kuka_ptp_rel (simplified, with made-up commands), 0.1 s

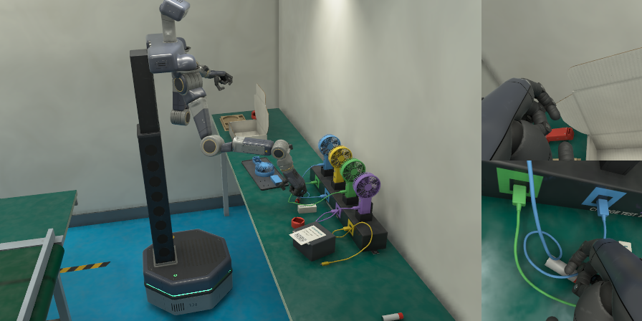R joints 58 34 -35 59 25 -70 5, 477 -467 33, -21 29 -93, 81 -48 -33, 37, tips 15 11 113, 15 83 115, 6 43 74, -10 40 66, -21 39 60. L joints 10 -3 51 137 48 -89 -15, 351 349 305, 44 -16 -89, -87 -34 -36, 17, tips 17 -25 106, 17 -70 108, 6 -44 74, -10 -41 66, -21 -39 60. Torso joints 694. Base. Camera -84 -2174 1051, 17 89 -43, 98 -21 -4

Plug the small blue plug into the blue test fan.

R: PTP_REL {A1 0.27, A2 -0.43, A3 -0.03, A4 0.55, A5 -0.19, A6 -0.14, A7 -0.05}
R: GRIP(37.7)
L: GRIP(16.8)
